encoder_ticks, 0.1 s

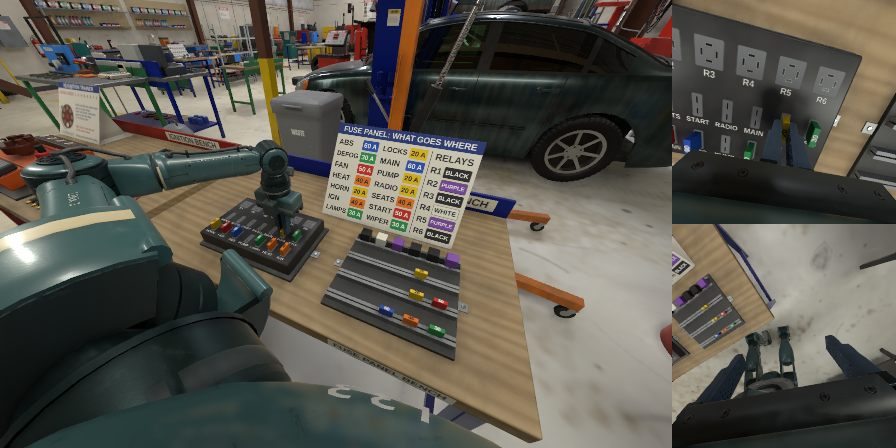R joints 153 35 -120 86 -42 105 -136, 392 -201 440, 0 0 -100, 0 -100 0, 110. L joints 118 95 -125 108 85 -85 33, 341 486 71, 0 2 -100, 31 -95 -2, 8. Torso joints 349. Base. Head 43 40. Camera 90 57 487, 56 52 -64, 68 -73 0
3789,2441,683,3029,1571,3243,505,110,3394,3125,625,3281,3014,1086,2423,8,349,0,0,2048,2538,2503

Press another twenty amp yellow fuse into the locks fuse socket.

3788,2439,684,3026,1571,3244,504,110,3389,3123,619,3277,3017,1096,2421,0,348,0,0,2048,2536,2502
